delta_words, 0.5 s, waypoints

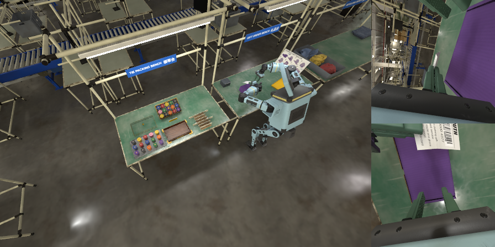R 966 1573 1666, -18 98 -10, -44 1 90, 40. L 853 1567 1608, -27 37 89, 17 93 -34, 0. Base. Camera 2548, -3 85 52, 100 4 0

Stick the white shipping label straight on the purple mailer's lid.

R down 1 L right 76 down 6 near 40 ccw 3 tipleft 1 close 1 B499500500
